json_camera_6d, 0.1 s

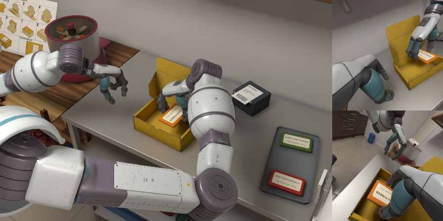R 31 8 1451, 2 75 66, -81 -38 45, 70, tips 21 11 154, 30 101 154, 6 101 154. L -192 -57 1497, 22 81 54, -67 53 -52, 22, tips 22 -29 153, 22 -88 155, 8 -54 93. Base. Camera 1085, -2 -75 -66
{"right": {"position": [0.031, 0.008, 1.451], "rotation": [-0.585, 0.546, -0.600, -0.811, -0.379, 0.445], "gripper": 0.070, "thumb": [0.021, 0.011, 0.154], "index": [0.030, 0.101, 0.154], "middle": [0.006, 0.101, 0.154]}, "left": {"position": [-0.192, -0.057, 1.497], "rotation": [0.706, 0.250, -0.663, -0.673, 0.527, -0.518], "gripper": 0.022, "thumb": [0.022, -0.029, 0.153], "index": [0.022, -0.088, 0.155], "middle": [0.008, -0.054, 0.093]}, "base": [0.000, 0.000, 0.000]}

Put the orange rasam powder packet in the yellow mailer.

{"right": {"position": [0.027, 0.015, 1.468], "rotation": [-0.586, 0.545, -0.600, -0.810, -0.380, 0.446], "gripper": 0.055, "thumb": [0.020, 0.021, 0.153], "index": [0.030, 0.096, 0.154], "middle": [0.006, 0.098, 0.154]}, "left": {"position": [-0.192, -0.058, 1.497], "rotation": [0.706, 0.249, -0.663, -0.673, 0.527, -0.519], "gripper": 0.022, "thumb": [0.021, -0.029, 0.153], "index": [0.022, -0.087, 0.155], "middle": [0.008, -0.054, 0.092]}, "base": [0.000, 0.000, 0.000]}
